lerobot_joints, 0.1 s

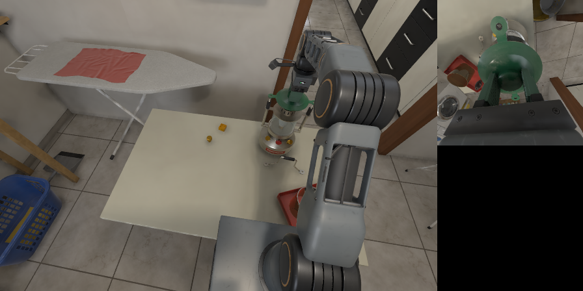R joints 1 41 69 0 70 -87, 622 -12 305, 0 0 -100, 100 -7 0, 43. Torso joints 576. Base. Camera 11 177 812, 56 8 -83, 15 -99 0
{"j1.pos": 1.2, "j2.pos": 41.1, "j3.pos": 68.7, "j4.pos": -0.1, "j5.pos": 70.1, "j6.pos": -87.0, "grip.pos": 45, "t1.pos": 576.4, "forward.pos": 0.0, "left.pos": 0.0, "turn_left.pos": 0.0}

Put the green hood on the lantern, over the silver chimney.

{"j1.pos": 1.2, "j2.pos": 41.2, "j3.pos": 69.5, "j4.pos": -0.1, "j5.pos": 69.2, "j6.pos": -87.0, "grip.pos": 35, "t1.pos": 576.5, "forward.pos": 0.0, "left.pos": 0.0, "turn_left.pos": 0.0}
